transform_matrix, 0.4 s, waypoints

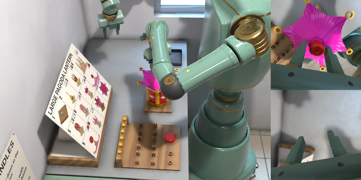R 538 -198 263, 6 -26 -96, -97 -22 0, 50. L 344 31 210, -1 0 -100, -90 -43 1, 39. Base. Camera 474 1182 1220, -2 -72 -70, -100 7 -5
right matrix: 0.216 -0.975 0.058 0.538 -0.939 -0.224 -0.262 -0.198 0.268 0.002 -0.963 0.263; gripper: 0.050
left matrix: 0.432 -0.902 -0.006 0.344 -0.902 -0.432 -0.003 0.031 0.000 0.007 -1.000 0.210; gripper: 0.039
base: 0.000 0.000 0.000

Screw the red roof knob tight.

right matrix: 0.223 -0.973 0.058 0.538 -0.935 -0.230 -0.271 -0.198 0.277 0.006 -0.961 0.263
left matrix: 0.946 -0.325 -0.007 0.344 -0.325 -0.946 0.002 0.031 -0.008 0.000 -1.000 0.212
base: 0.000 0.000 0.001
